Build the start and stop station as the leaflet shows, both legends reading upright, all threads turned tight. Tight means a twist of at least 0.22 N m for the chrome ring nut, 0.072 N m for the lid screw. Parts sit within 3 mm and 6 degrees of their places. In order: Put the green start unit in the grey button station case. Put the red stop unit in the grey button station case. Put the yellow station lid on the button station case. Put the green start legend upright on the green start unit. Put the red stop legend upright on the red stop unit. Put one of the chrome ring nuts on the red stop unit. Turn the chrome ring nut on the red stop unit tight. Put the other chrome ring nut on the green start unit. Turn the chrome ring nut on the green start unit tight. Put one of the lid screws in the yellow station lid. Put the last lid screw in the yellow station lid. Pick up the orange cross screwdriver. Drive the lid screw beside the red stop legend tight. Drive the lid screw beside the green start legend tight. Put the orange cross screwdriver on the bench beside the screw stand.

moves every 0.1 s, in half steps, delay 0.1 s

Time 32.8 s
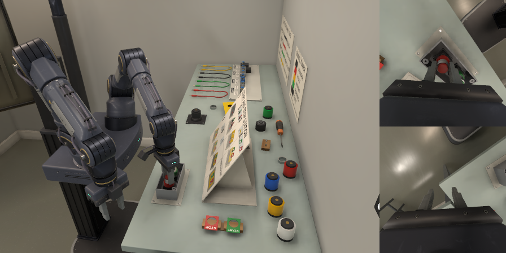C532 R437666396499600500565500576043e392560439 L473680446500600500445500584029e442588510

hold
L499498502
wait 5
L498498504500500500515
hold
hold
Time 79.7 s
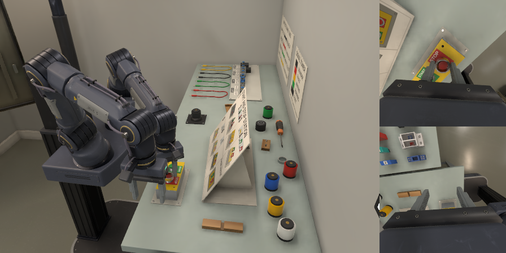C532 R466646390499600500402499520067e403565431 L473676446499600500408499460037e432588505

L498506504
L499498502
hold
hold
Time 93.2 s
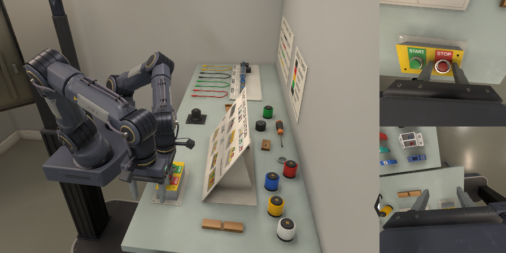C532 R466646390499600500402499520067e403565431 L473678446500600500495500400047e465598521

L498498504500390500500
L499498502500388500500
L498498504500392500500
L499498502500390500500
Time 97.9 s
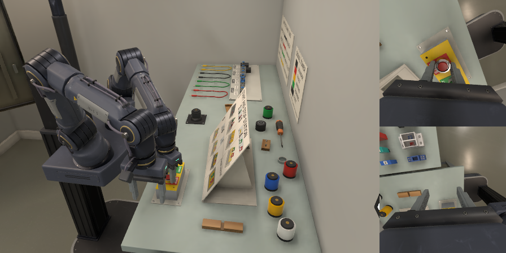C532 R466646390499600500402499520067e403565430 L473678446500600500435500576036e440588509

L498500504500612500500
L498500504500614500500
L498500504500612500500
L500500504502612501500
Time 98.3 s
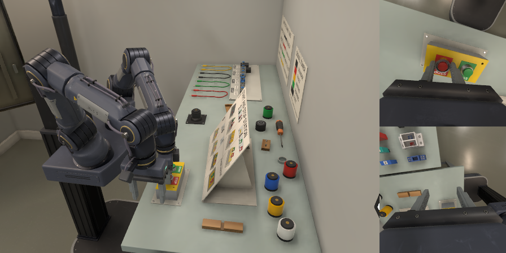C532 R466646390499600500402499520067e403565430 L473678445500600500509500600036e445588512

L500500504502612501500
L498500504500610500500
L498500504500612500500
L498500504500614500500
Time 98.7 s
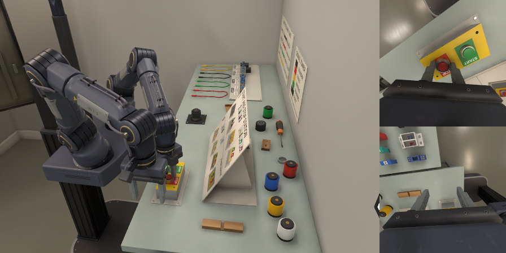C532 R466646390499600500402499520067e403565431 L473678445500600500578500563036e451589515

L498500504500614500500
L498500504501614498500e530516512
L500500504501614498500
L500500504500612500500
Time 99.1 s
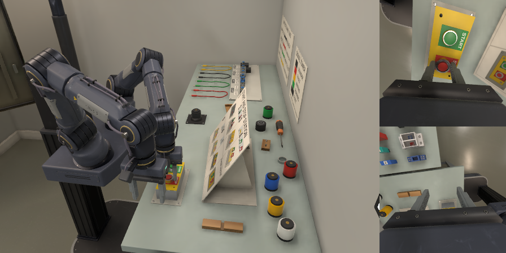C532 R466646390499600500402499520067e403565431 L473678445501600500599500487036e456591517

L500500504500612500500
L500500504501614498500
L499500502501612498500
L499500502500612500500
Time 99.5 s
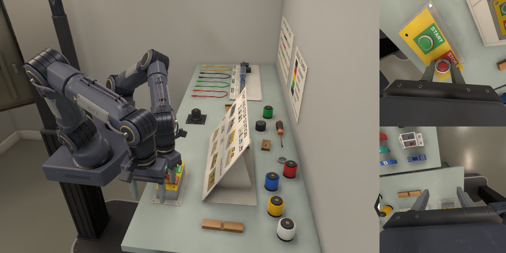C532 R466646390499600500402499520067e403565430 L473678446501600500559499419036e461594520

L499500502500610500500
L498500504500614500500
L498500504500612500500
L498500504500612500500
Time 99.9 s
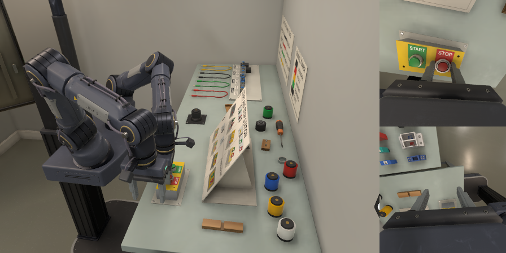C532 R466646390499600500402499520067e403565430 L473678446500600500484500401036e465598521

L498500504500612500500
L499500502500606500500
L499500502500578500500
L499500502500548500500
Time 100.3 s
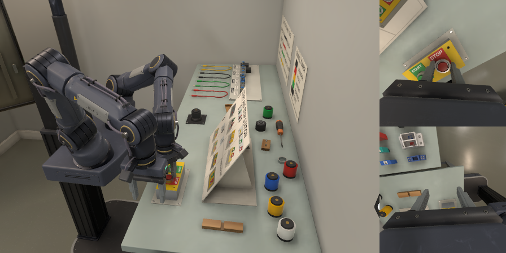C532 R466646390499600500402499520067e403565430 L473678446500600499420500440036e468601522

L499500502500530500500
L499500502500528500500
L501500503500528500500
L501500503501528498500
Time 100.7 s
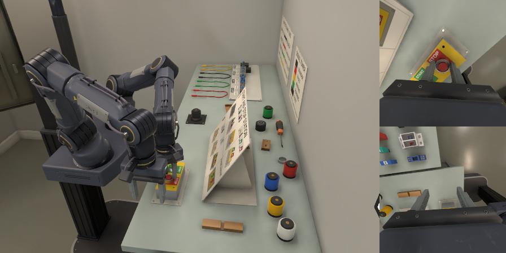C532 R466646390499600500402499520067e403565430 L473678445499600500409499460036e469602522

L499498502500498500500
hold
hold
hold
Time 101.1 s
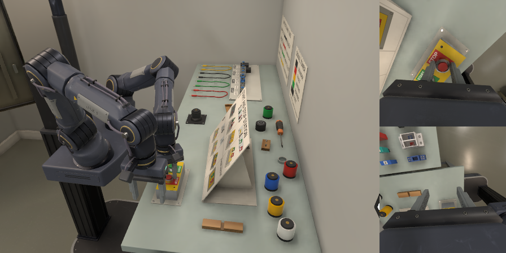C532 R466646390499600500402499520067e403565430 L473678445499600500408499462036e469602522

hold
L499498502500504500500
L499498502500506500500
L498498504498506499500
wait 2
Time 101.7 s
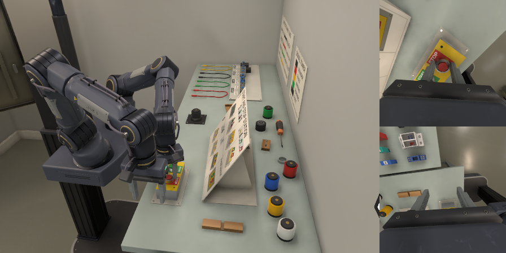C532 R466646390499600500402499520067e403565430 L473678446499600500407499464036e469602523

hold
L497498501500502500500
L497498501500504500500
L499498502500504500500
hold
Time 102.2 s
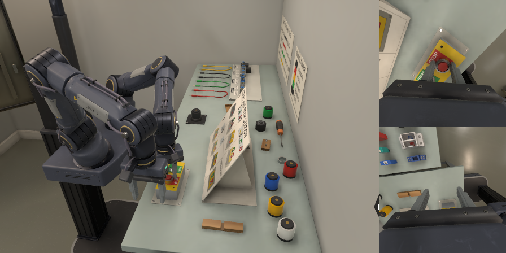C532 R466646390499600500402499520067e403565431 L473678445500600499406499466036e469602522

hold
L499498502500504500500
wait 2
L498498504498504499511
hold
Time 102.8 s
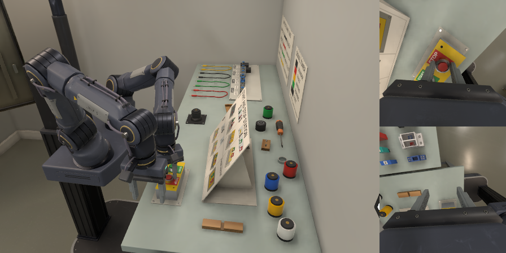C532 R466646390499600500402499520067e403565430 L473678445499600500406499467036e469603522

L498498504500504500500
hold
L497498501
L497488501
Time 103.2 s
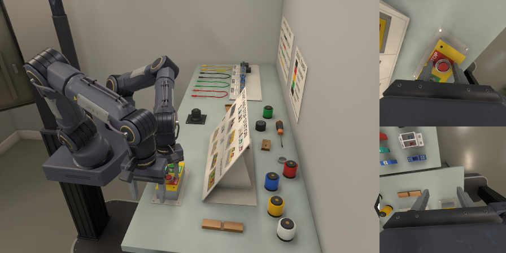C532 R466646390499600500402499520067e403565430 L473678446499600500405499468047e469602523

L497478501500498500500
L499470502500482500500
L499470502500462500500
L498476504500440500500
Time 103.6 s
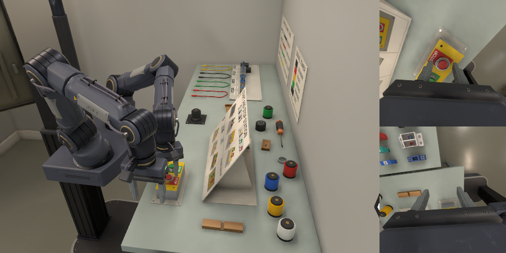C532 R466646390499600500402499520067e403565430 L473675445499600500407499464047e469601523

L498482504500422500500
L498486504501412498500
L499486502501410498500
L497486501500410500500
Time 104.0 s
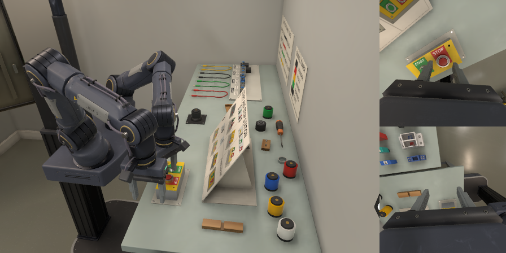C532 R466646390499600500402499520067e403565430 L473671446500600500436500423047e466597523

L499486502500412500500
L499486502500414500500
L499486502501418498500e489492495
L498490504501430498500e491494496
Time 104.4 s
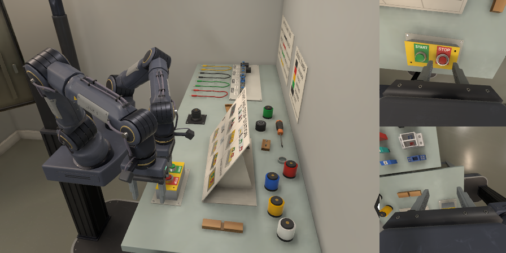C532 R466646390499600500402499520067e403565430 L473668445500600500495500400047e462593522

L498492504500446500500
L498490504500462500500
L499490502500478500500
L497494501500490500500
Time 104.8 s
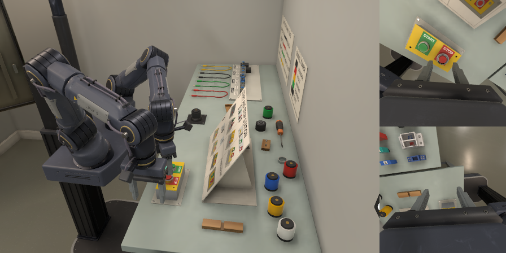C532 R466646390499600500402499520067e403565430 L473666446500600500536500407047e460591521

hold
hold
L498498504
B500501499
B504508494
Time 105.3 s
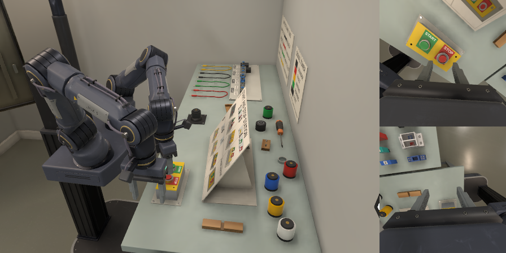C532 R466646390499600500402499520067e403565430 L473666445500600501540500408047e460591521

B510521486
B517536476
B522546470
B525550466
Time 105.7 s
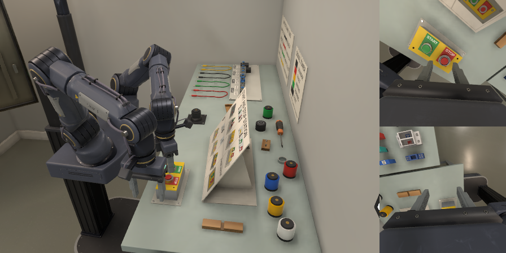C532 R466646393499600500403499523067e405565437 L475666449500600501536500407047e465591526

B523547468
B519538473
B512525482
hold
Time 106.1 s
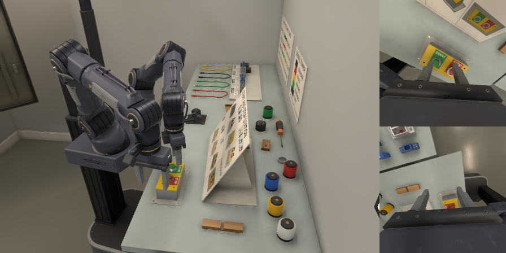C532 R468646404499600500405499532067e410565452 L482666459500600500528500404047e478591535

L496498498
hold
hold
hold
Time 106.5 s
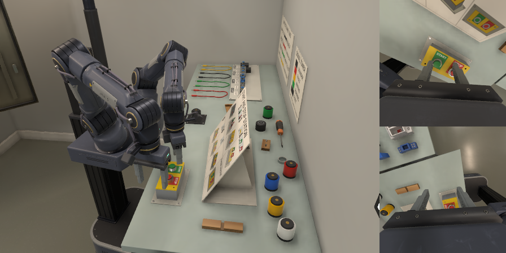C532 R467646404499600500406500533067e410565454 L482666459500600500526500404047e479591536

hold
hold
hold
L500494513500500500509
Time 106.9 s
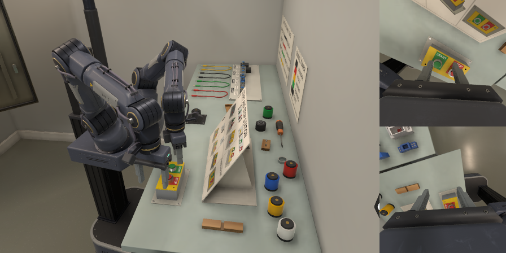C532 R467646405499600500406499533067e411565454 L482666459500600500526500404047e480591536

L504488528
L510480551
L513472572
L518462594
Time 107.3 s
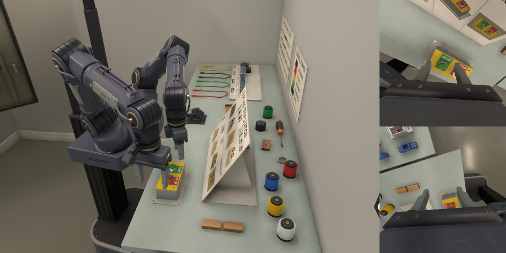C532 R467646405499600500406499533067e411565454 L484663466500600500526500404056e481587541

L522458605
L523456612
L521456611
L521456611
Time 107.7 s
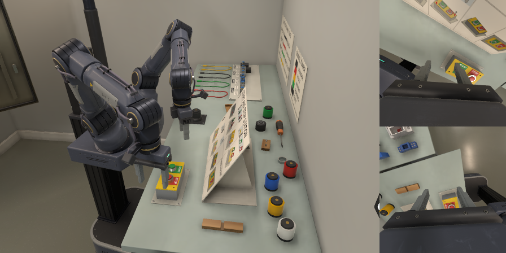C532 R467646405499600500406499533067e411565454 L488655487500600500526500404056e484576560

L521456611
L522456614502498501500
L521456611500492500500
L522456609500476500500
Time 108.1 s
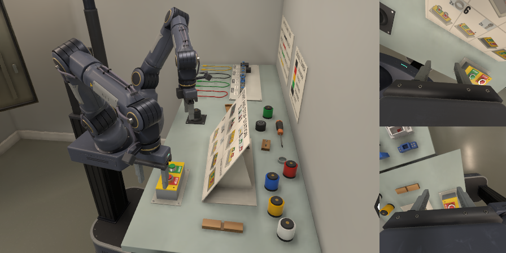C532 R467646405499600500406499533067e411565454 L493646510500600500527500404056e481567582

L522456609502458501500
L523460603502438501500
L525464593502426501500
L533470581500420500500
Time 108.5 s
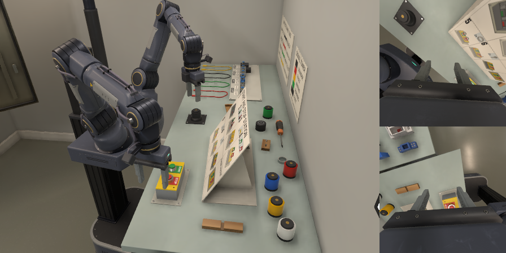C532 R467646405499600500406499533067e411565454 L498638531500600500558500419056e470561600

L544474577500414500500
L555480567500414500500
L564484556502416501500
L576490546502414501500
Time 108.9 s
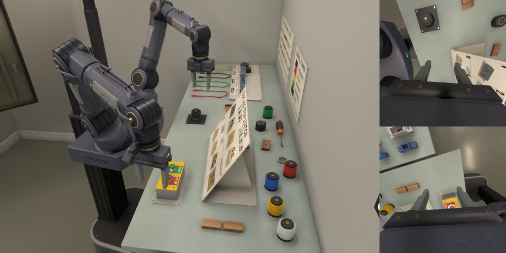C532 R467646405499600500406499533067e411565454 L508633546500600500594500466056e463560608

L583496534500414500500
L585502521501418498500
L585506513501416498500
L588508505500416500500
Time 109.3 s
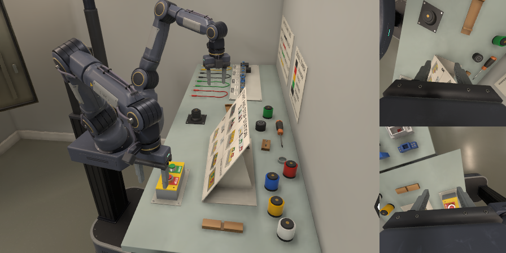C532 R468646405499600500406499533067e411565454 L526632552500600500597500526056e468561606

L591508504500414500500
L589510503500414500500
L589510503501414498500
L589508503501414498500
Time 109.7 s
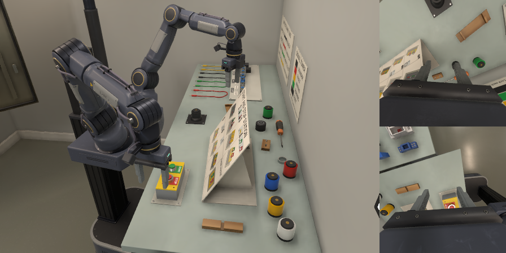C532 R468646405499600500406499533067e411565454 L545634552499600500563501578056e479566598

L587508503501414498500
L586512500499416497500
L586516496498418499500
L581524487493416501500
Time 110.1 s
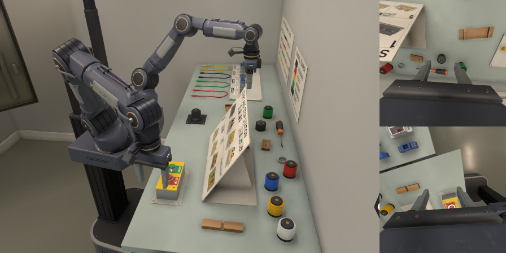C532 R467646405499600500406499533067e411565454 L563637552499600500507500600056e491574588

L575530475485416500500
L564536461476418500500
L554542450468420503500
L540548441463422505500
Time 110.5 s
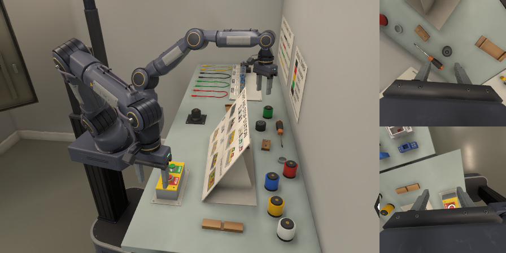C532 R468646405499600500406499533067e411565454 L578644545501599488450511586056e503588580

L530550435460422510500
L516550432459424516500
L509548429459428521500
L505550427458430525500
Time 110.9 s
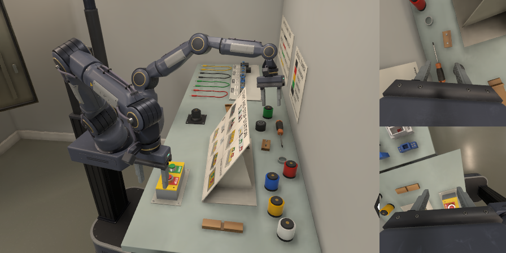C532 R467646405499600500406499533067e411565454 L584655532505593463411522541056e507594580

L504552425454432527500
L504556420452442528500
L504558416450456523500
L503564411451472515500
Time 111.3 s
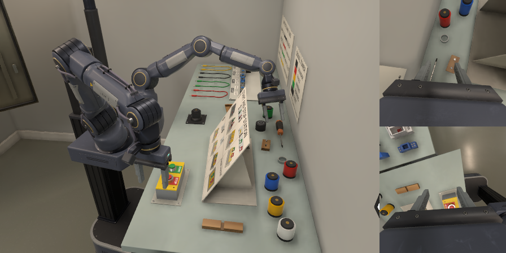C532 R467646405499600500406499533067e411565454 L586666516510578439401508493056e509597582

L504558416458486505500
L502550428471496500500
L501540445484500497500
L500528462
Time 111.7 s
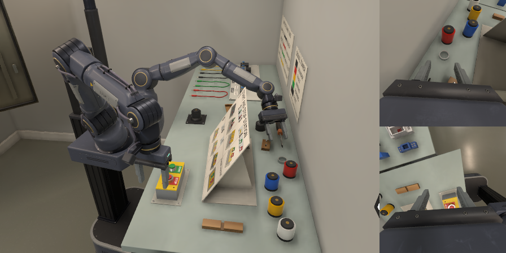C532 R468646405499600500406499533067e411565454 L587678499513561422401499483056e515610582

L498516479
L498506490498500499500
hold
hold
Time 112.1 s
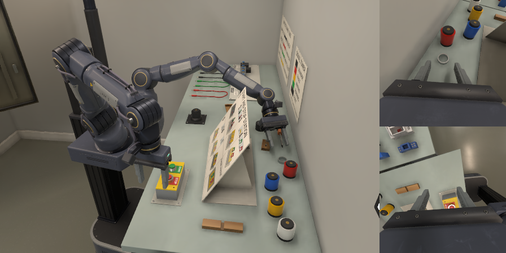C532 R467646405499600500406499533067e410565454 L587682495514560421401500483056e516616579

hold
L500502491
L500508476
L501518459
L503524451
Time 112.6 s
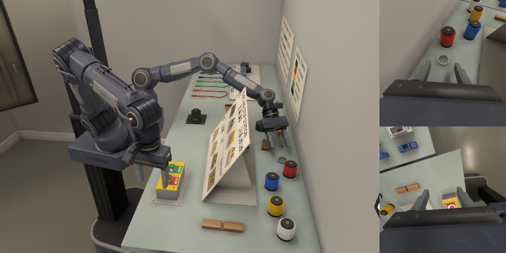C532 R467646405499600500406499533067e411565454 L587682493514560421401500483056e517618577

L503530460
L504530473
L503524488501498498500
L500514496
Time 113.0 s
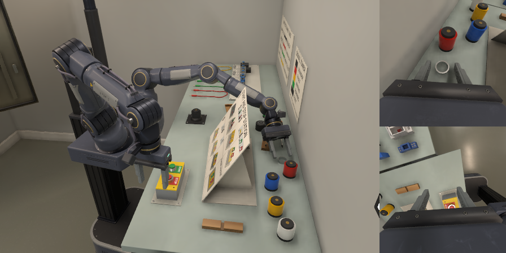C532 R468646405499600500406499533067e411565454 L588688484514560421401500483056e517627569

L498504499500500500500
L497500501
hold
L497498503500500500460
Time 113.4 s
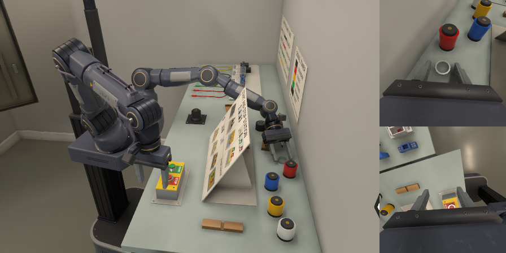C532 R467646405499600500406499533067e410565454 L588691483514560421402500483056e516629567

L498498504500500500460
L498498504500500500460
hold
L497498501500500500460
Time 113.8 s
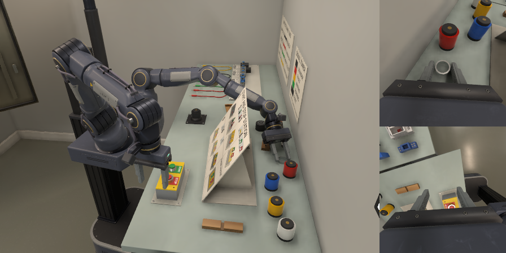C532 R467646405499600500406499533067e410565454 L588691483514560421401500483037e516629567

hold
hold
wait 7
R490498502500502500500 L497486503
R478498499500506500500 L495472506
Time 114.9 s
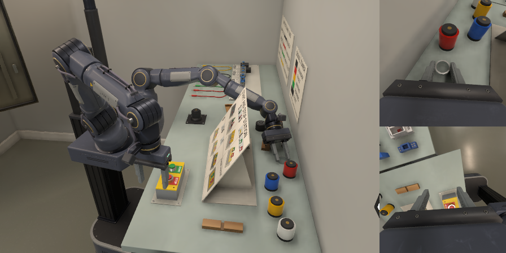C532 R467646405499600500406499533067e411565454 L588691483514560421401500483036e516629567

R459498494500520500500 L491458529
R442498491500536500500 L485454557500502500500
R428496489498550499500 L479452587500506500500e502438582
R418496486498560499500 L475454603500510500500
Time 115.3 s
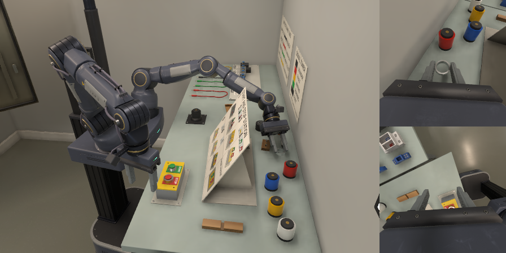C532 R458646403499600500413499550067e407563456 L586683491513560421401500483036e516619574

R413498484500562500500 L470456612500514500500
R416498486501558498500 L460460610500518500500
R429498487501548498500 L449462606499520502500
R442498491500536500500 L435462598499520502500
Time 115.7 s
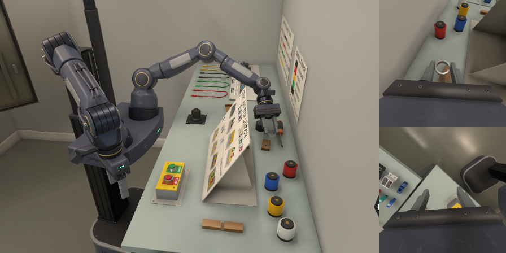C532 R441646400500600500442500581067e400561461 L580674513506560420400501493036e514607593

R460500495499520502500 L419464586500520500500
R473498496 L404468575500520500500
R486498498 L393472561500520500500
R494498499500500500500 L386474551499520502500
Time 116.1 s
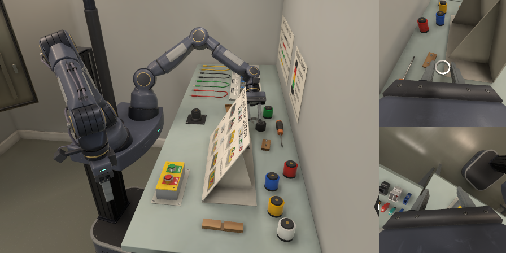C532 R434646398500600500453500588067e398560463 L563667530495560420400501507036e507595608

L383476543499520502500
L380478541502520501500
L380480535502520501500
L379480528499522502500
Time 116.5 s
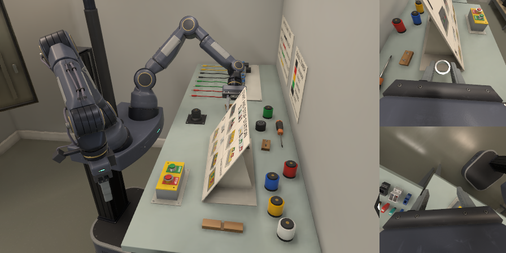C532 R434646398500600500453500588067e398560463 L539662539485560422402501520036e494583618

L379482508499522502500
L379484486499520502500
L389490453500520500500e477480494
L406496428500520500500e504494482
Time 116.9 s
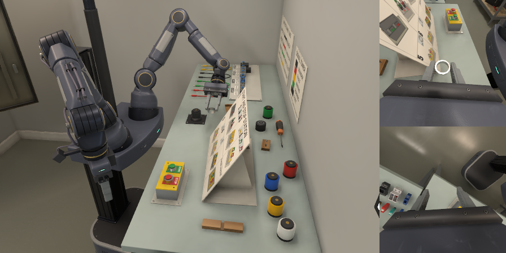C532 R434646398500600500453500588067e398560463 L514659539474560424406500533036e483575621

L425500406500520500500
L441504398500520500500
L446506392500520500500
L451506391500518500500
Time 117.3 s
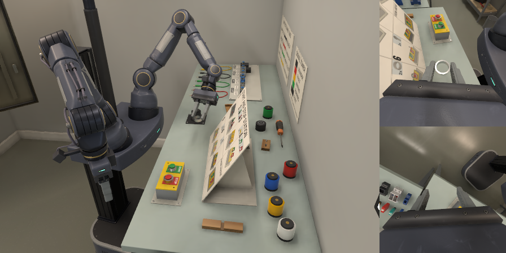C532 R434646398500600500453500588067e398560463 L500660519462560430412500547036e487575614

L452506394498518499500
L451506391498518499500
L453506392500516500500
L452506390500516500500
